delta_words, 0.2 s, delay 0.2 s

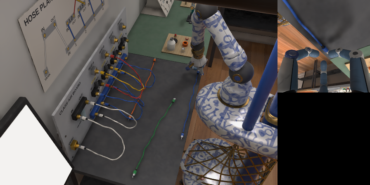R 361 1200 1326, 21 96 21, -18 -17 97, 27, tips 0 -22 133, 18 11 132, -19 11 133. Base. Camera 2029, -1 72 69, 100 1 0

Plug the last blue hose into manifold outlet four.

R down 3 close 1i500501500m500500499 B500500500
